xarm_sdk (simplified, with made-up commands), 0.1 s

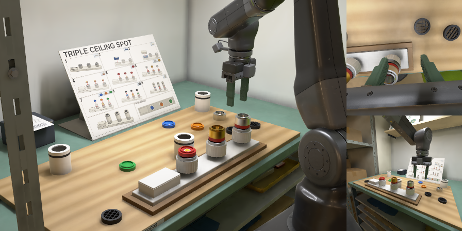R 483 -198 151, 0 0 -100, 10 -100 0, 59. Base. Camera -293 792 574, 68 -64 -36, -68 -73 1
arm.set_servo_cartesian([483.4, -198.3, 151.0, -179.8, 0.2, 5.5])
arm.set_gripper_position(454)
base.move(0.0, 0.0, 0.0)

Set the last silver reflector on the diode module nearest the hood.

arm.set_servo_cartesian([527.2, -227.8, 135.5, -179.9, 0.1, 5.4])
base.move(-0.2, 0.0, 0.0)
